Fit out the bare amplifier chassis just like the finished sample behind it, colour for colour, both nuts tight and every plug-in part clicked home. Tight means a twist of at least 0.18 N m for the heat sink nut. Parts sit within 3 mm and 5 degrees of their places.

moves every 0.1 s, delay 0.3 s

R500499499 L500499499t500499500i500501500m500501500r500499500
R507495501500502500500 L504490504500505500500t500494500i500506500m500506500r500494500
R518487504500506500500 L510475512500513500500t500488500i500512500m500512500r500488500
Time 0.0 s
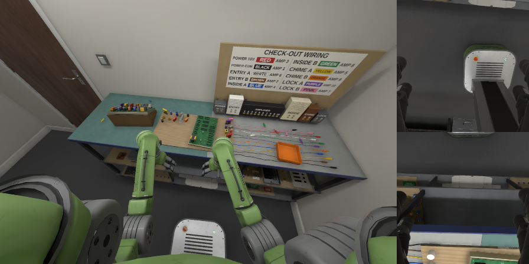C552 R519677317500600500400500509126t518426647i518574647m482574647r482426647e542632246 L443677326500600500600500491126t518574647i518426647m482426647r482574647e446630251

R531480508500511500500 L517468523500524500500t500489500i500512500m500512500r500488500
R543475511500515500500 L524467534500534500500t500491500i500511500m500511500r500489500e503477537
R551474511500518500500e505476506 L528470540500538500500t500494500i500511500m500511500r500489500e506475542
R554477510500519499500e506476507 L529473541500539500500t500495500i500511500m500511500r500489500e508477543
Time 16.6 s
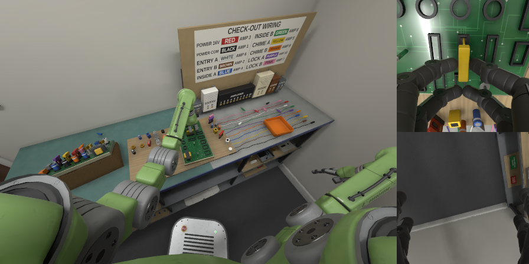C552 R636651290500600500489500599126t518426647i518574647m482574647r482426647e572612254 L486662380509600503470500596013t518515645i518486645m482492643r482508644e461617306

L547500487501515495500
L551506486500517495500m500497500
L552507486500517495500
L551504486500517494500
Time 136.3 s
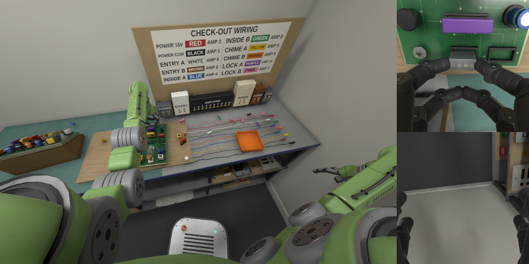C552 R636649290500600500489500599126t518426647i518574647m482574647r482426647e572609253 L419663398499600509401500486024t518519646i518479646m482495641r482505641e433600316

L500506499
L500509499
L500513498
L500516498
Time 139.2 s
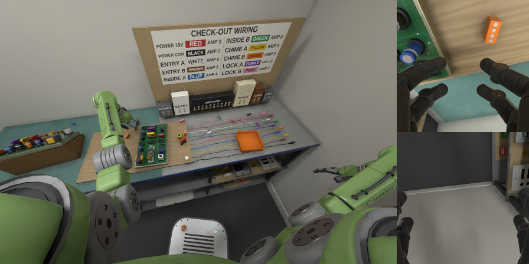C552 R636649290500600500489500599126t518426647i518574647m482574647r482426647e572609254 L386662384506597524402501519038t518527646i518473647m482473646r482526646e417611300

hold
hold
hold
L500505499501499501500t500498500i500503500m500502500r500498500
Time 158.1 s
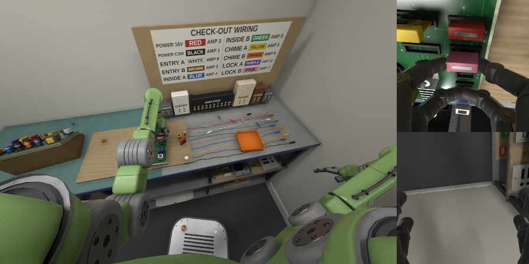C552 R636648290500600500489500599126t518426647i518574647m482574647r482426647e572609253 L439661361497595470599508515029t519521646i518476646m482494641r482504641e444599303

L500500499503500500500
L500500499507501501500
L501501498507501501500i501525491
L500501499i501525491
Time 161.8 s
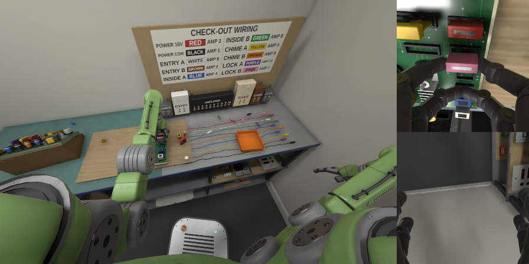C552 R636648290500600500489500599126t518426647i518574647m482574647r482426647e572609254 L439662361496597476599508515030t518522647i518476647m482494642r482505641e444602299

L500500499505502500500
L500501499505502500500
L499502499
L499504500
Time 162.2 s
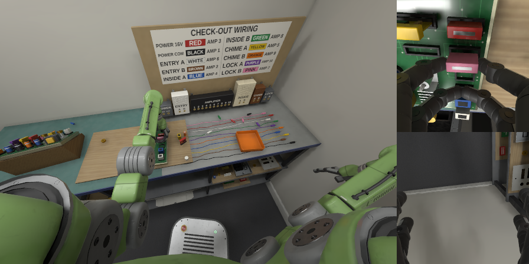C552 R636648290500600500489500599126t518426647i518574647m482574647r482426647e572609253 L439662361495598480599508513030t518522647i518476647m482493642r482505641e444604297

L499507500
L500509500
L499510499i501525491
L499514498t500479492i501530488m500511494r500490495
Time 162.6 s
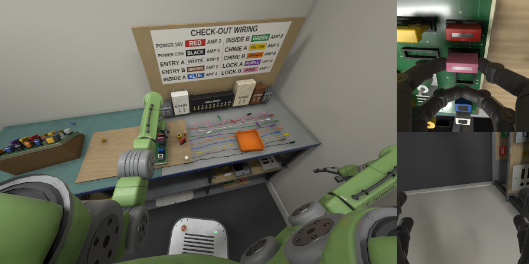C552 R636648290500600500489500599126t518426647i518574647m482574647r482426647e572609254 L439664362495598482599507513030t518522647i518476646m482493642r482505641e444605296

L499516498t500476490i501535485m500515492r500485492
L499516499t500474488i500539482m500519489r500481489
L498517499t501471487i500543479m500522486r500478486
Lt501469485i500547475m500526483r500475483
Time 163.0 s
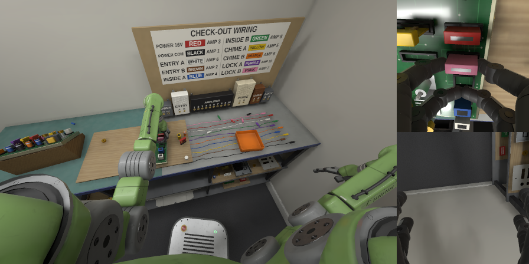C552 R636649291500600500489500599126t518426647i518574647m482574647r482426647e571609255 L439665364495599484599508513029t518521646i518475646m482494642r482505641e444607298

Lt501468483i500548473m500527481r500474481
hold
Lr500474482
hold
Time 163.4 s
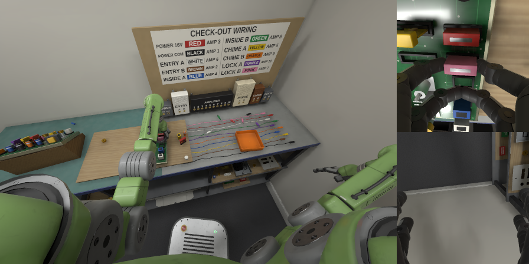C552 R635648291500600500489500599126t518426647i518574647m482574647r482426647e571609255 L439665364494599485599508513029t518520645i518475645m482494641r482504640e444607298

L498502501499500500500
L498503499498500499500
L498505498497500499500
L499502496t500471486i500545477m500523485r500478486
L499502496t500468484i500548473m500527482r500474482
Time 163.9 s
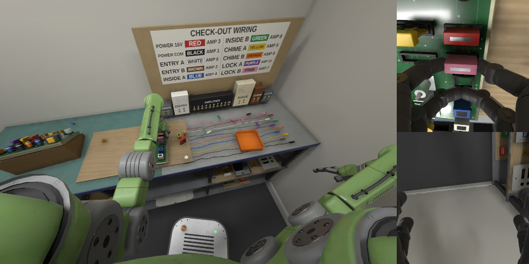C552 R636648290500600500489500599126t518426647i518574647m482574647r482426647e571609254 L439664363495599485599507513029t518520645i518475646m482494641r482504640e444607296

hold
hold
hold
L499501497
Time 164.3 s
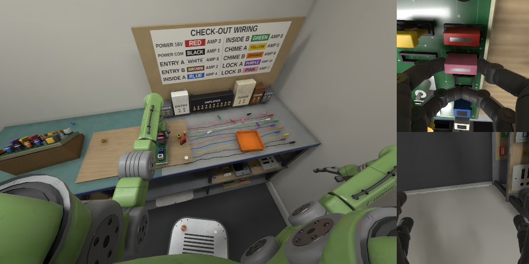C552 R636648290500600500489500599126t518426647i518574647m482574647r482426647e572609254 L439664362495598483599507513029t518520645i518475646m482494641r482504640e444606296

L498499496498500500500
L498498496
L499496497t500470485i500545476m500524484r500477485
L499495498t500475490i500538484m500517491r500484492
L499495499t500482494i501529490m500508496r500492497
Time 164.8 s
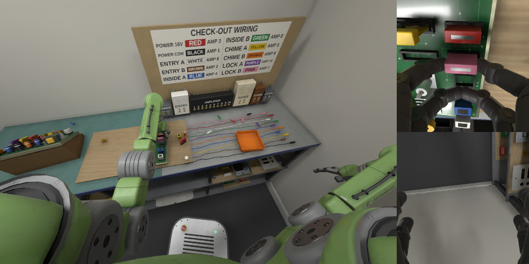C552 R636648290500600500489500599126t518426647i518574647m482574647r482426647e572609254 L439664361495598482599508513029t518520645i518475646m482494641r482504640e444605296

Lt500484495i501526492m500505498r500495498
L500498499t500483494i501526491
Li501525491
hold
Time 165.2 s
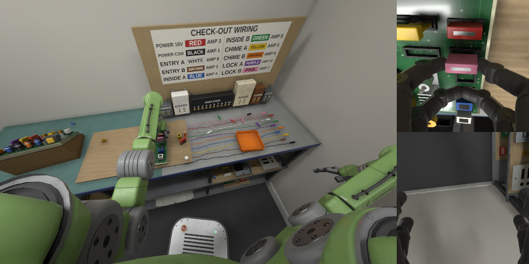C552 R636648290500600500489500599126t518426647i518574647m482574647r482426647e572609254 L439662361495598482599508513030t518522646i518476647m482493642r482505642e444604296

hold
L499501499501499500500
L500502499503499499500
L500502499504500499500
L500502499
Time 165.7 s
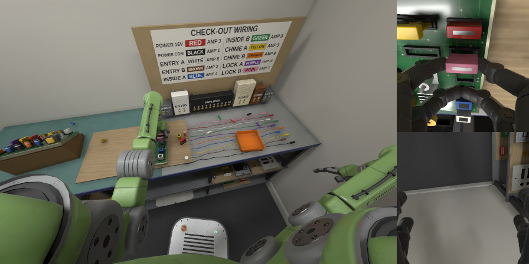C552 R636648290500600500489500599126t518426647i518574647m482574647r482426647e572609254 L439662361495598482599508513030t518522647i518476647m482493642r482505642e444604295

L500503499
L499503499
L499503499
hold
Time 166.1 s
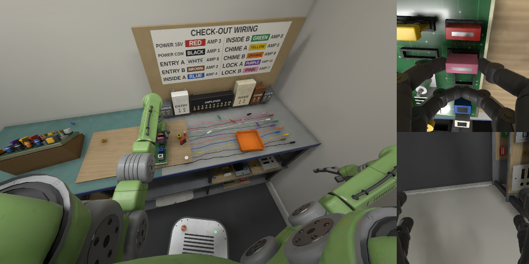C552 R636648290500600500489500599126t518426647i518574647m482574647r482426647e572609254 L439664361496599485599506513030t518522647i518476647m482493642r482505642e444606294

L499502499t500480493i501528490m500509496r500492496
L499503499t500477490i501532487m500513493r500488493
Lt500474488i501537483m500517490r500484490
Lt500471486i501541480m500521487r500480487
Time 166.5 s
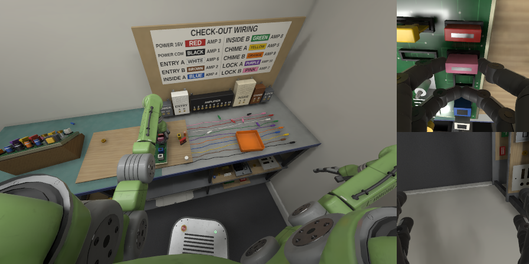C552 R636648290500600500489500599126t518426647i518574647m482574647r482426647e572609254 L439664361496599485599506513030t518522647i518476647m482493642r482505642e444607294

Lt500468484i501544476m500524484r500477485
Lt500466482i501548473m500527482r500474482
Li501548472
L499504498i501548472
L499507498i501548472
L499510498
L499512498
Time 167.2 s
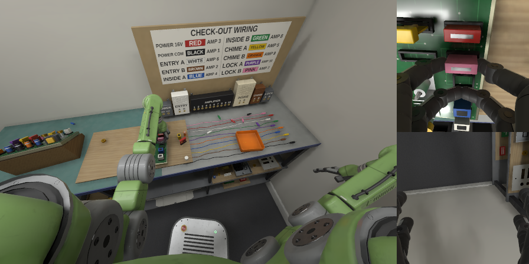C552 R636648290500600500489500599126t518426647i518574647m482574647r482426647e572609254 L439665362496599486599506513029t518521646i518476646m482494641r482504641e444607294

L499512497
L499513497
L499514497
hold
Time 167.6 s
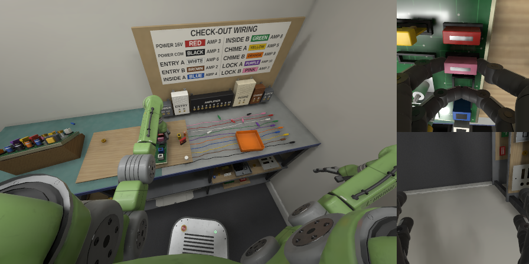C552 R636648290500600500489500599126t518426647i518574647m482574647r482426647e571609254 L439666362495599487599506513029t518520645i518475646m482494641r482504641e444608294

hold
L498514496
hold
hold
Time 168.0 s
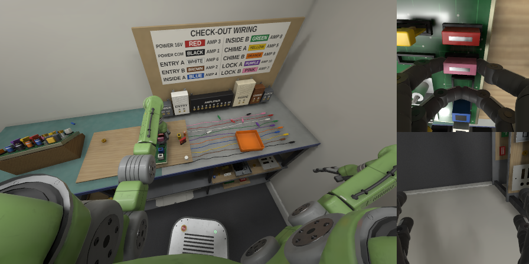C552 R636648290500600500489500599126t518426647i518574647m482574647r482426647e571609255 L439666363495599488599507514029t518519645i518475646m482494641r482504641e444608294

hold
L499514495
hold
L498514494
hold
L498512495
L498512496
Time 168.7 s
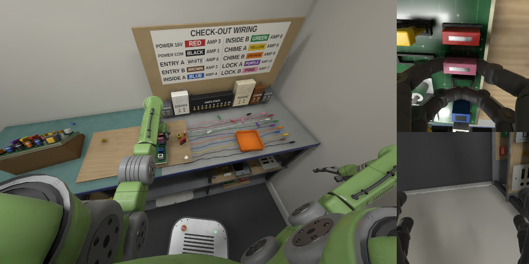C552 R636648290500600500489500599126t518426647i518574647m482574647r482426647e571609255 L439667362495599488599506513029t518520645i518475646m482494641r482504641e444609293

L498513496
hold
hold
L498502500499500499500t500475489i500539482m500521487r500480487
L498503499497500499500t500491497i500515496m500508496r500493496
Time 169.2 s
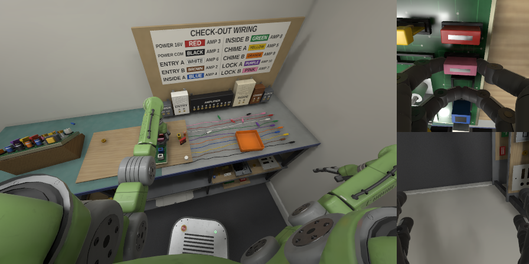C552 R635648290500600500489500599126t518426647i518574647m482574647r482426647e571609255 L439667362495599488599507514029t518520645i518475646m482494641r482504641e444609293

L499504498t500500499i500500501m500499500r500500501
L499503498t500500499i500499500r500501500
Lt500501500i500498500m500499500r500501500
L499499498t500502500m500499499r500502499
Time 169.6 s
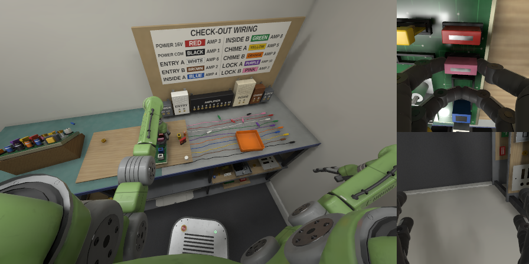C552 R636648290500600500489500599126t518426647i518574647m482574647r482426647e572609254 L439666362495599487599506513030t518521646i518475646m482494641r482505641e444608293

L498490498500500496500t500505501i500495500m500492501r500508501
L499481497501501494500t500509501i500494500m500484504r500517504
L508480491500509495500t500506501i500495500m500483505r500518505
L519484483499519498500t501502500i500499500m500487503r500515503
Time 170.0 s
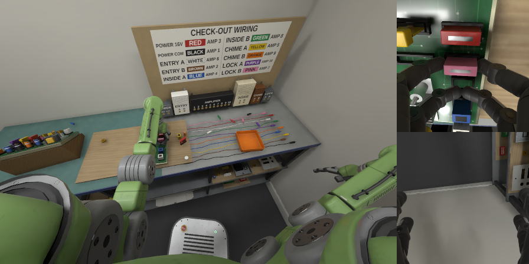C552 R636648290500600500489500599126t518426647i518574647m482574647r482426647e572609253 L439666361497599485599505513035t518523645i518472647m482491641r482507641e444607293

L531491474499531500500i500502500m500492501r500509502
L541498468499540500500t500499500i500503500m500496501e517510473
L546506465498544500500
L546513466498544501500m500499500
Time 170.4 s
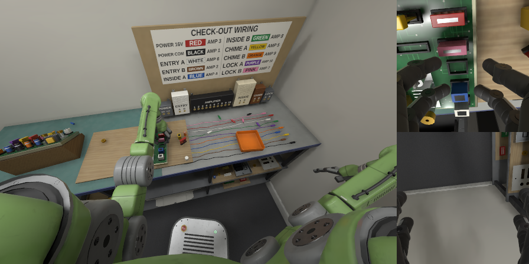C552 R636648290500600500489500599126t518426647i518574647m482574647r482426647e572609253 L445659356499599486600500493046t518530646i518467647m482474646r482526646e447605286

L543516469498542501500i500501500m500499500r500501500
L539517472498538501500
L525516481498525500500
L511514491499511499500
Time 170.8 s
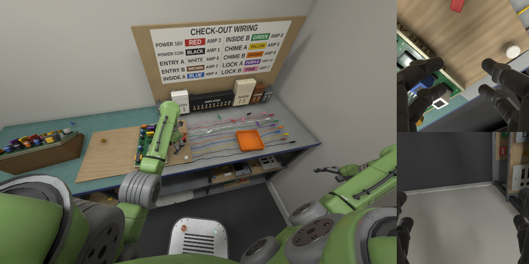C552 R636647290500600500489500599126t518426647i518574647m482574647r482426647e572609254 L464661342489599489575501434043t518529646i518470647m482471646r482529647e453611274

L503508497499504499500
L500503498
hold
hold
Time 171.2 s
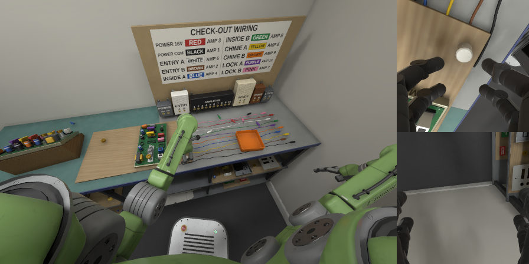C552 R636648290500600500489500599126t518426647i518574647m482574647r482426647e572609254 L474667335485598492551500414043t518529646i518470647m482471646r482529647e455615270

L499504500501499500500t500498500i500503500m500503500r500497500
L499509501t500493500i500508500m500508500r500492500
L499509501t500489500i500512500m500512500r500488500
L499506500t500489500i500512500m500512500r500488500
